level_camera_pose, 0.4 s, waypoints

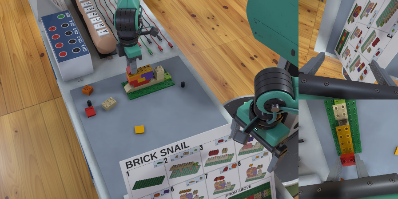R -94 888 939, 1 100 0, 40 0 -92, 31. L 225 722 467, -1 100 0, -58 0 81, 110. Base. Camera 1020, -3 75 66, 100 3 0
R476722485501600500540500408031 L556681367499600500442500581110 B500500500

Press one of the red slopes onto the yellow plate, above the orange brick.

R476724485501600500540499408000 L556681367500600500442500581110
